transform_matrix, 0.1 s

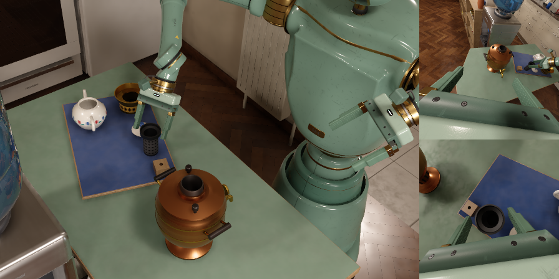R 529 -323 101, 53 18 -83, 33 -94 0, 80. L 442 217 389, 69 -45 -57, -53 -85 2, 110. Base. Camera 1227 534 1147, -53 -48 -70, -71 71 6
right matrix: 0.785 0.328 0.525 0.529 0.271 -0.945 0.184 -0.323 0.557 -0.002 -0.831 0.101; gripper: 0.080
left matrix: 0.490 -0.533 0.690 0.442 -0.287 -0.846 -0.450 0.217 0.823 0.022 -0.568 0.389; gripper: 0.110
base: 0.000 0.000 0.000

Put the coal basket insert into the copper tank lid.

right matrix: 0.785 0.328 0.526 0.528 0.271 -0.945 0.184 -0.323 0.557 -0.002 -0.831 0.102; gripper: 0.040
left matrix: 0.490 -0.533 0.690 0.442 -0.287 -0.846 -0.450 0.217 0.823 0.022 -0.567 0.389
